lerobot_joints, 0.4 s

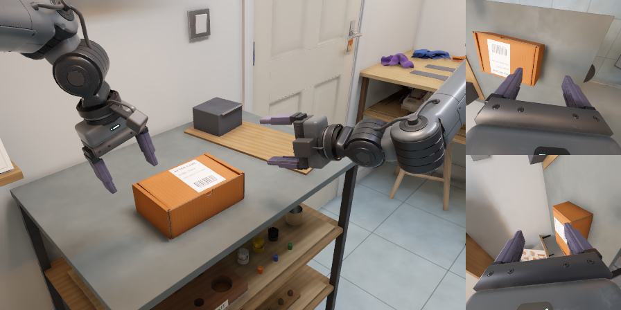R joints -18 30 -71 101 69 1 -69, 280 -125 162, 96 7 -25, -26 3 -97, 80. L joints 49 40 -76 97 -70 -22 129, 405 142 164, -3 -23 -97, 12 97 -23, 80. Torso joints 708. Base. Camera -131 468 522, 58 -66 -48, -76 -65 -2
{"right_j1.pos": -18.4, "right_j2.pos": 29.6, "right_j3.pos": -71.0, "right_j4.pos": 100.8, "right_j5.pos": 68.9, "right_j6.pos": 1.2, "right_j7.pos": -69.0, "right_grip.pos": 85, "left_j1.pos": 48.9, "left_j2.pos": 40.0, "left_j3.pos": -75.5, "left_j4.pos": 97.2, "left_j5.pos": -69.5, "left_j6.pos": -21.7, "left_j7.pos": 128.7, "left_grip.pos": 85, "t1.pos": 707.9, "forward.pos": 0.0, "left.pos": 0.0, "turn_left.pos": 0.0}

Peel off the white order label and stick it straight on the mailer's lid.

{"done": true}
